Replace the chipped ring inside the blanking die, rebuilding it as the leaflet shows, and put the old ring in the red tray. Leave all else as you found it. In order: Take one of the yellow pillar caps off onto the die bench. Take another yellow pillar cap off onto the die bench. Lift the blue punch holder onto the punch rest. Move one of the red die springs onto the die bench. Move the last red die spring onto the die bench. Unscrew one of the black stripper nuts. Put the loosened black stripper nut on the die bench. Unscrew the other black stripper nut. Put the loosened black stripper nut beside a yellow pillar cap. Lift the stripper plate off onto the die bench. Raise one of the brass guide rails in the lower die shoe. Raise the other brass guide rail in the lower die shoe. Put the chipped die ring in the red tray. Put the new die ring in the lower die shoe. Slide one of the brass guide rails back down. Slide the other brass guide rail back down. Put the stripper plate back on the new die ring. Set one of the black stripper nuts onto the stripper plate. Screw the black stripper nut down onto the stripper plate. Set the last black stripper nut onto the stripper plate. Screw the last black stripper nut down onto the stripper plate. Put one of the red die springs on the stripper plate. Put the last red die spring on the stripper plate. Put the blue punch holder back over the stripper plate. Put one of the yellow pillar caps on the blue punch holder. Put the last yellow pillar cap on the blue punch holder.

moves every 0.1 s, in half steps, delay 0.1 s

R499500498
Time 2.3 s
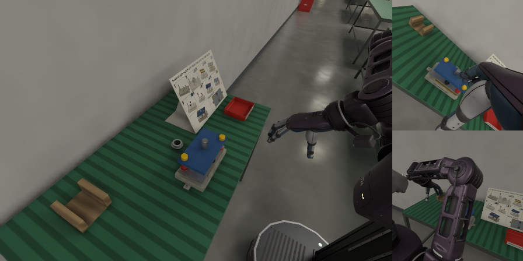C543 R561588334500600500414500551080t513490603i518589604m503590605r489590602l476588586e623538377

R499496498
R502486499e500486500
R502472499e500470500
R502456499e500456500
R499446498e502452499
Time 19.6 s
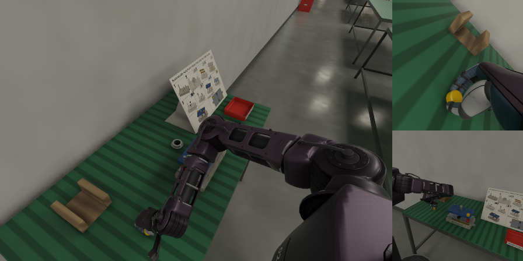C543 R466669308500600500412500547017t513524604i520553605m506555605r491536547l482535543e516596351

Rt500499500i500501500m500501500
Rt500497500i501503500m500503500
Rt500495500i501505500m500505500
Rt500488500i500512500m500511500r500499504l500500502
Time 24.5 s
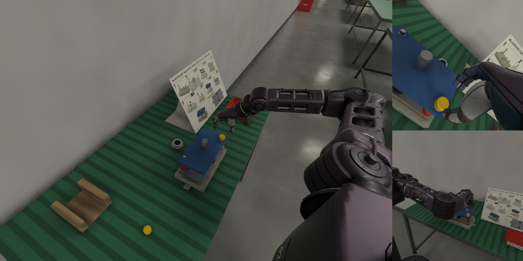C543 R530630393500600500412500547041t513512604i520567605m505566605r491534555l482533550e611572358

R498550496
R497538497
R498520496
R500508497
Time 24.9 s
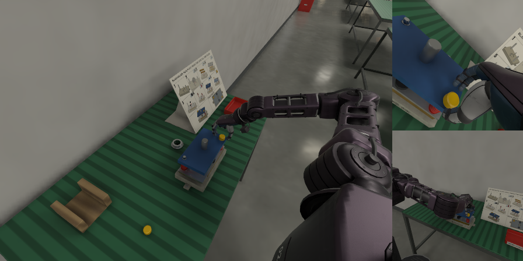C543 R530639392500600500412500547041t513512604i520567605m505566605r491534555l482533550e610573360

hold
Rt500508500i500491500m500491500
Rt500512500i500488500m500488500
Rt500511500i500487500m500488500
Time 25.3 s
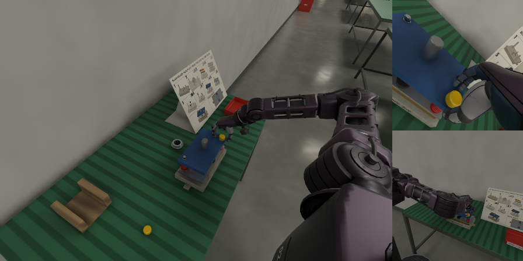C543 R530640392500600500412500547037t513514604i520564606m505564606r491534555l482533550e609573360

Rt500506500i499494500m500494500
Rt500501499i499499499m500499499
Rt501511497i499497498m500495497r500500499l500500499
Rt501517494i499493497m500492496r500500497l501500498
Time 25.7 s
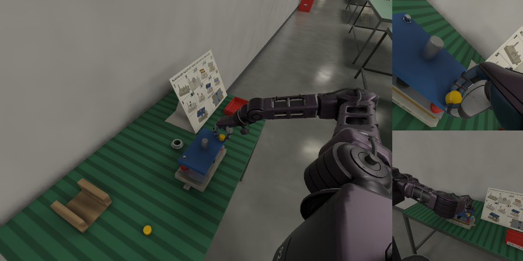C543 R530640392500600500412500547020t513521605i520554605m505555606r491534555l482533550e609573360

Rt501516495i499494498m500493497
Ri499493498m500492497l501500498
Rt500515496r500500498l501500498
Rr500500498
Ri499494499r500500498l500500498
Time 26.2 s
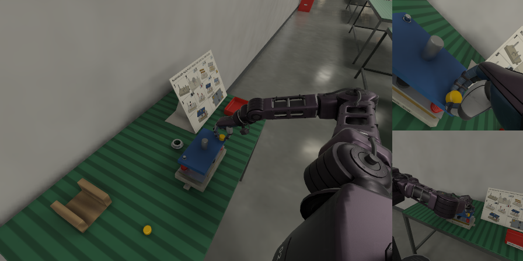C543 R530640392500600500412500547018t513523604i520553604m506554605r492534551l483533547e609573360

hold
Rr500500498l500500498
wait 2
R496498499r500501498l500501499
hold
Rt500517495l500501499
Rt500519494i500493498m499492497r500501499l500501499
Rt500522492i499492497m499491496
Rt500523492m499490496r500501500
R496488499r500501500
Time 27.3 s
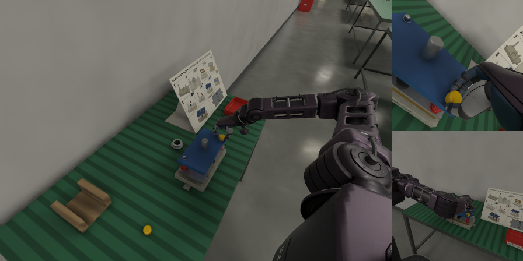C543 R530640392500600500412500547017t513523604i520552605m505553605r492535547l482535543e609573360

R496476499i499492497
R494460498
R491452492
R477444474t502521493
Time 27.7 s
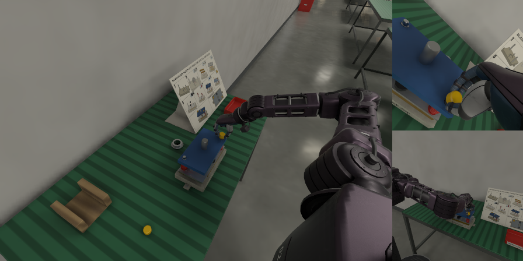C543 R529636392500600500412499547016t512523604i520552605m505554605r492536547l482535543e610572359

R459434452t501515496i499496499m500492497
R444440436t502515495
R437456428t502518494i499494498m500490496
R432480425t502520493i499492497m500489495
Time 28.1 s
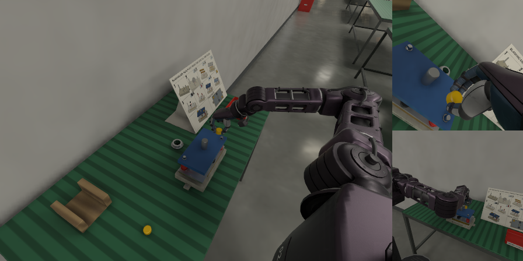C543 R523624385500600500412500547017t511523604i520552605m505554605r492536547l482535543e609571360

R426496417t502521493i499491497m500488495
R423514411
R423528411t503521492
R424540413
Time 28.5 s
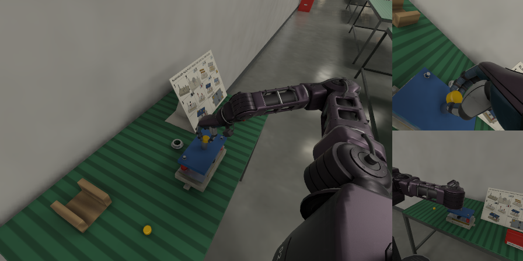C543 R509623369500600501412500547016t512524604i520552605m505554605r492536547l482535543e596569368

R424544415e371490535
R431556420e367498524
R439570430499500502500
R446584436
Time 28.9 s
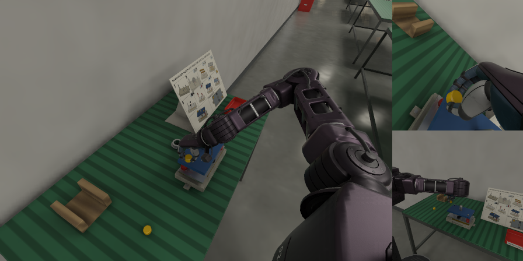C543 R495632353500600500412500547016t512524604i520552605m505554605r492536547l482535543e571567375

R451592442
R453596444
R454596445e402558472
R464592455
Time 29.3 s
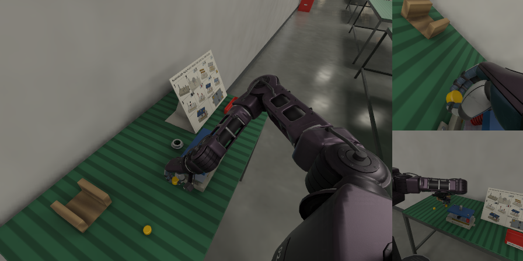C543 R485649341500600500412500547016t512524604i520552605m505554605r492536547l482535543e549576373

R477584471
R490566487
R498544496
R500522497t503520493i498492497m500488494
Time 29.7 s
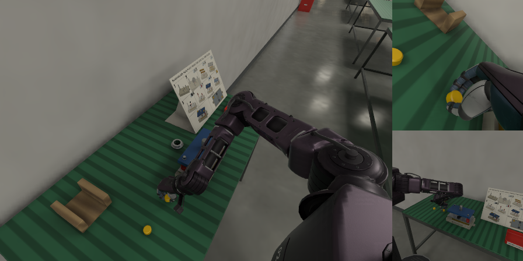C543 R479666335500600500412500547016t512524604i520552605m505554605r492536547l482535543e538586368

Rt502514496i499495498m500491496
hold
Rt501516495i499494498m499491496
Rt501515496
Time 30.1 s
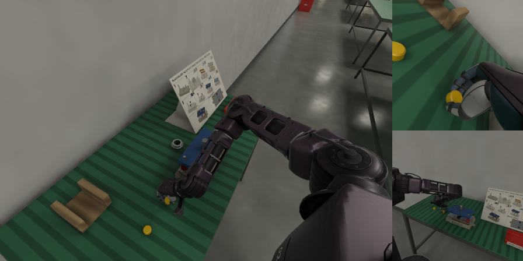C543 R479669335500600500412500547017t513523604i520552605m505554605r492536547l482535543e537588367

Rt501510497i499496499m500494498
Rt500502500i500499500m501499500
Rt500498500i500502500m501502500
Rt500497500i500504500m500504500
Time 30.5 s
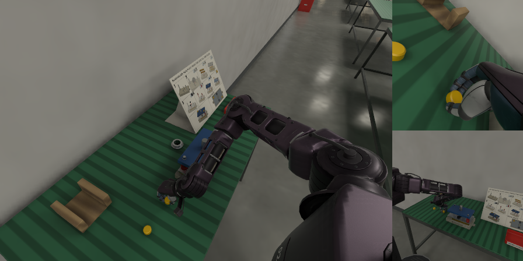C543 R479669335500600500412500547018t513523604i520553605m505555605r492536547l482535543e537588367

Rt500494500i500507500m500507500r500500501l500500501
Rt500489500i500511500m500511500r500500503l500500502
Rt500488500m500512500r500499503l500499502
Rt500490500m500510500r500498505l501498504
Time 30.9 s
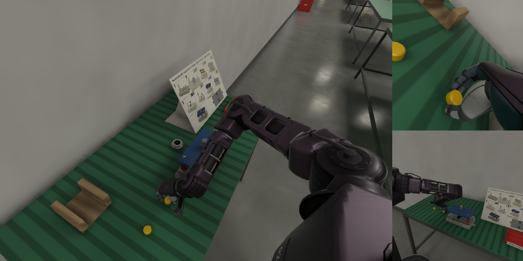C543 R479669335500600500412500547031t513517604i520560605m506562605r492536548l482535544e537588367

Rt500496500r500499504l500499503
Rt500502500l500500503
Rm499503500r500500503l500500503
Rt501511499i499496500m500497500r500500501l501500502
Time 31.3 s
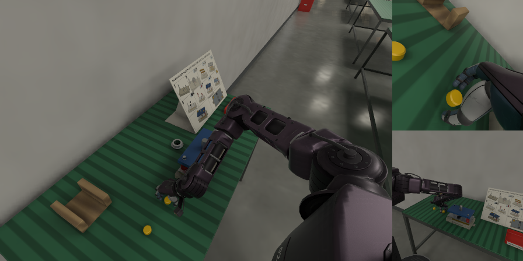C543 R479669335500600500412500547045t513510604i520566605m505571605r492534553l482533548e537588367

Rt501519497i499492499m500491499r500500499l501500499
Rt502524495i499489498m500487498r500500497
Rt499493501i500504501m500499501r499500500l500499500
Rt499485503i501508502r500500502l500500502
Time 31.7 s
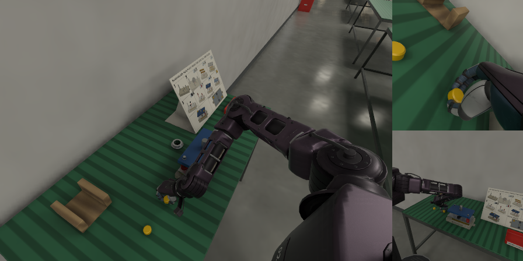C543 R479669335500600500412500547019t514528602i519558604m505561603r492534553l482533548e537588367

R501500498t499483502i501509501r500500502
Rt500493500i501507500r500500502l500500501
R500494500t500492500i500510500m500507500
R500470500t500491500i500511500m500513500
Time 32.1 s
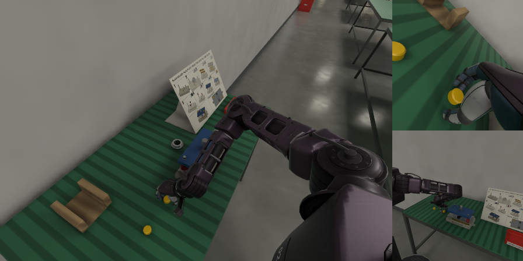C543 R479669335499600500412500547043t513511604i520568605m505566605r492534555l482533550e538588367

R499442502493502502500i500506500e516462515
R501418506476508514500t500496500m500504500e551448529
R501404514457512524500e587448532
R502398520445514533500
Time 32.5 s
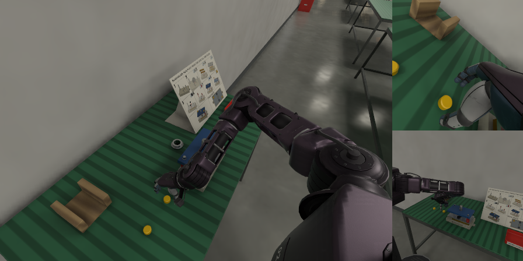C543 R479657336494599490413500550061t512503604i520576605m505577605r492534556l482533550e541582370

R502400523440516539500m500499500
R502400523439518543500
R504402521439518543500
R502402520441516545500
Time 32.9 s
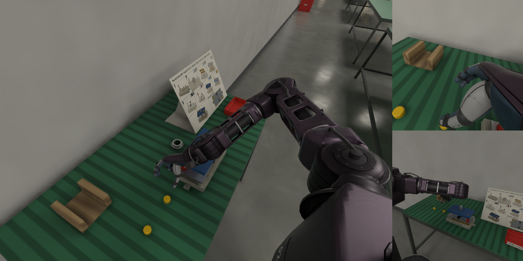C543 R479637339467583455420500559060t513503604i520576605m505576605r492534556l482533550e564575375

R500408518445516546500
R500422516452514541500
R501444508465510531500
R500470503481504518500
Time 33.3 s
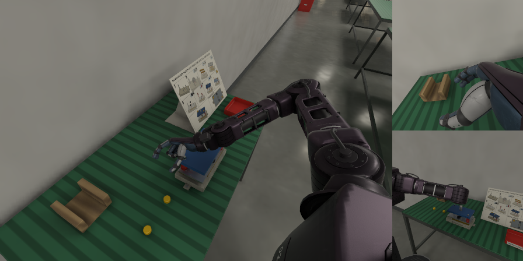C543 R478619342442551436426500567060t513503604i520576605m505576605r492534556l482533550e580575373

R498488499492502507500
hold
hold
hold
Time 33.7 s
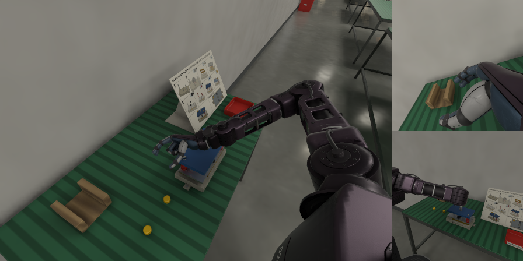C543 R478616343439544434427501568060t513503604i520576605m505576605r492534556l482533550e582575372

hold
Ri499500500
Rt500498500i498502500m499493499
Rt500494500i496507500m499475488
Rt500490500i494511499m499466473
Rt500489499i494510498m500471464
Rm501486471
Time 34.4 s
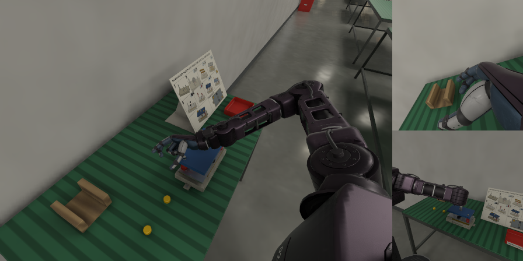C543 R478616343439544434427501568058t512496604i516584605m504550592r492534556l482533550e582575372

Rm501496488
Ri500501500m501499495
Rm500500497
hold
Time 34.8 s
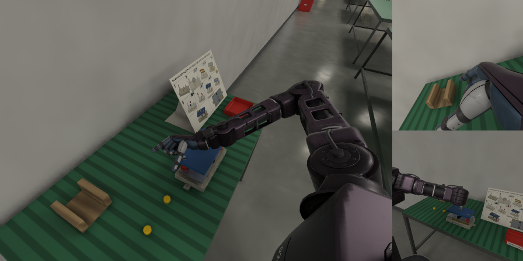C543 R478616343439544434427501568060t512490603i512588604m505537565r492534556l482533550e582575372

Re505510497
hold
Re509518495
R498498499e511522493
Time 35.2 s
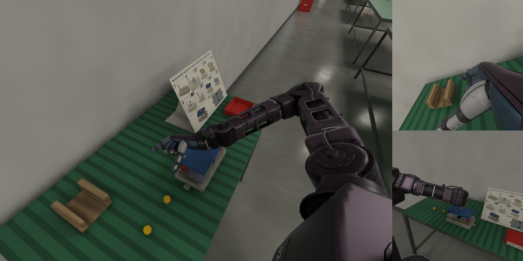C543 R478617343439544434427501568060t512490603i513589604m505537563r492534556l482533550e583577372

Re513524493
Re511522493
Re509526492
Re510528490
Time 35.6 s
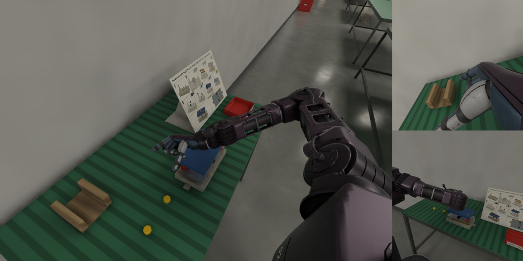C543 R478616343439544434427501568060t512490603i513589604m505537563r492534556l482533550e584581371

Re512530489
Re513534487
Re513538484
Re512544482
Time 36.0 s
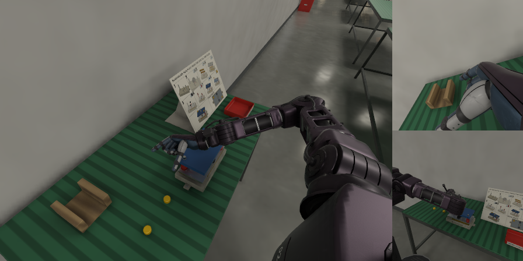C543 R478616343439544434427501568060t512490603i513589604m505537563r492534556l482533550e586587369

Re510552478
Re511562470
Re506574461
Re502586450
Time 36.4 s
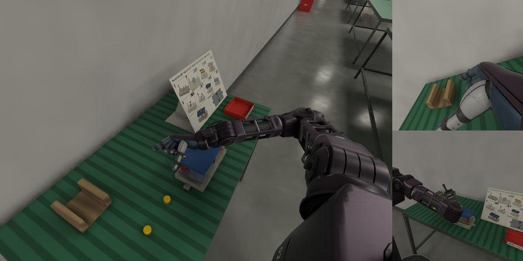C543 R478616343439544434427501568060t512490603i513589604m505537563r492534556l482533550e588597364

Re494594441
Re492570452
hold
hold
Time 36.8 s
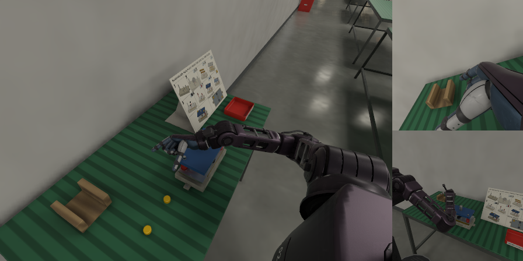C543 R478616343439544434427501568060t512490603i513589604m505537563r492534556l482533550e588613354

hold
R515502517500502500500t500509501i500492501
R533504535500506500500t500511501i500489501
R554506554500508500500t500514501i500485501
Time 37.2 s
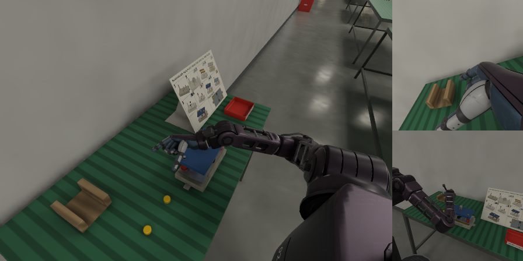C543 R479616344439544434427501569057t513492604i513586605m505537563r492534556l482533550e589613354

R564506564500510500500t500512500i500488500
R567508573500510500500t500505500i500494500e565450493
R567508573500510500500t500505500i500496500
R567508573500510500500t500504500i500496500r500500499
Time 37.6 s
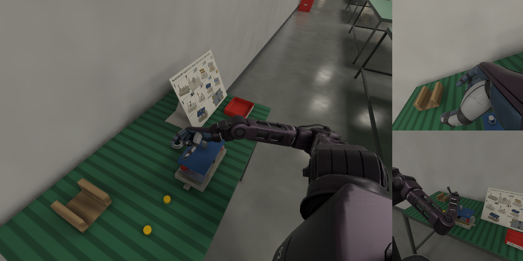C543 R491618356435544438432501573034t513507605i513570605m505537563r492534556l482533550e601603354

R569510571500510500500t501512499i501489499m500500498r500500498l500500498
R569510571500510500500t500502500i500496500m500500499r500500499l501500500
R564512567500510500500t500498500i499503500m500500501r500500501l500500501
R546522551500508500500m500500501r500500501l500500501
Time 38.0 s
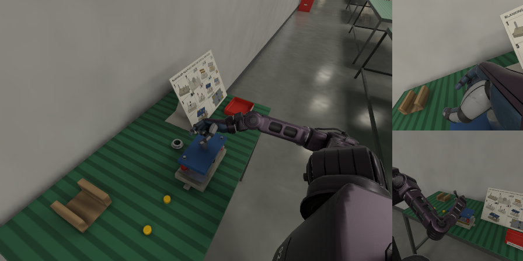C543 R504620371431544443437501577022t513514604i513562605m505537561r492534554l482533549e609604348

R529532531
R513526513
R503514503
hold
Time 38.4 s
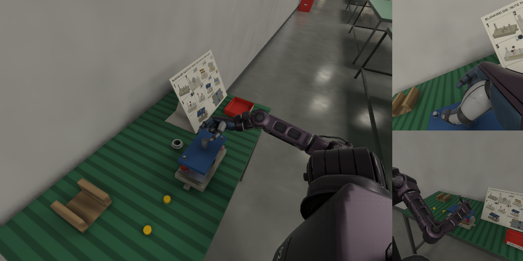C543 R511624379428543445440501580029t513510604i512568605m505537562r492534555l482533550e610608343

hold
hold
R497520497502502501500
R497540497
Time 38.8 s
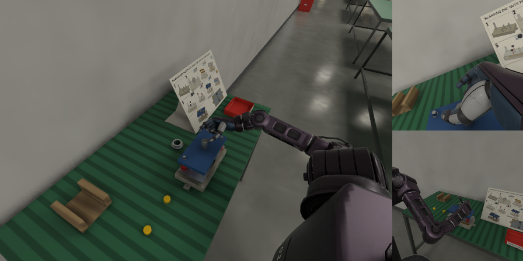C543 R511625379428544445440501580030t513510604i512568605m505537562r492534555l482533550e610608343

R497550497
R495544496
R491536495
R489528491
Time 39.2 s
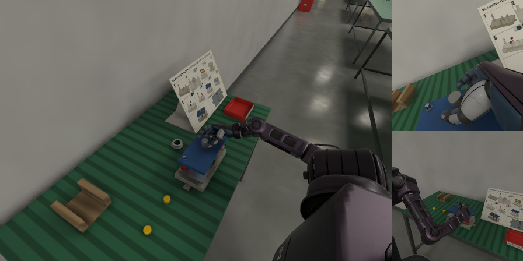C543 R511634378428543446440500580030t513510604i512568605m505537562r492534555l482533550e608614340

R491516492
hold
hold
Rt500506500i500495500
hold
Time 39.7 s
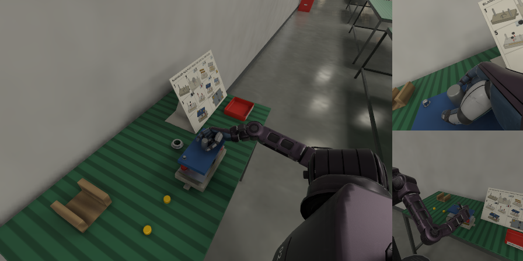C543 R510637378428543446440500580030t513510604i512568605m505537562r492534555l482533550e606616339

Ri500495500
Rt500504500i500495500
Rt500504500i500495500
Rt500504500i500495500
